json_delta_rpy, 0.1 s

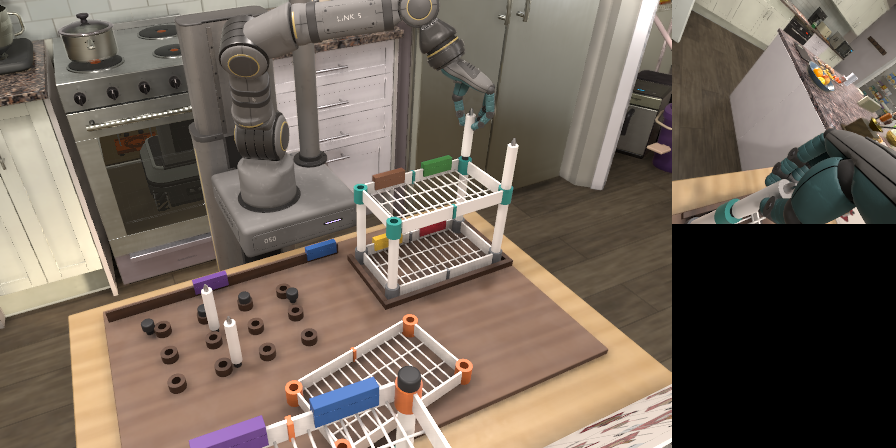R 422 281 250, 0 -1 -100, 79 61 -1, 9, tips 13 26 104, 21 47 106, 6 48 105. Base. Camera 1136 -308 663, -75 33 -57, 43 90 -3

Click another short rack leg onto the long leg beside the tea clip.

{"arm": {"grip": 0.00}}
